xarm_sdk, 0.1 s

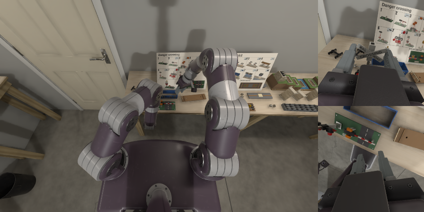R 518 -140 180, 0 24 -97, 51 -83 -21, 33. L 495 49 179, 100 -2 -9, -2 -100 0, 65. Base. Head 0 60. Camera 10 -1 867, 49 0 -87, 0 -100 0
right.set_servo_cartesian([517.9, -139.6, 179.5, -167.7, -6.9, 30.0])
right.set_gripper_position(298)
left.set_servo_cartesian([495.3, 48.6, 178.7, -177.0, -84.9, -4.4])
left.set_gripper_position(588)
base.move(0.0, 0.0, 0.0)
head.move(0.1, 60.2)

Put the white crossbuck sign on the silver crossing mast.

right.set_servo_cartesian([517.9, -139.8, 179.5, -167.7, -6.9, 30.0])
left.set_servo_cartesian([495.3, 48.8, 176.2, -176.8, -84.9, -4.6])
left.set_gripper_position(498)
base.move(-0.1, 0.0, 0.0)
head.move(0.2, 60.1)
